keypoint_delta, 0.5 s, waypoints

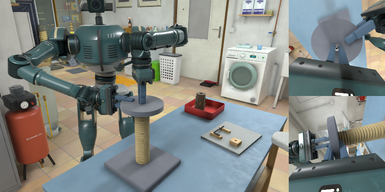R -55 314 734, 92 1 -40, -1 100 0, 18. L -12 292 718, 0 100 -1, -26 1 96, 12. Base. Camera 587, 0 36 93, 100 1 0

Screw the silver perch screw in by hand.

R500500500500518500500482500 L500500500503500489497500511 B500500500
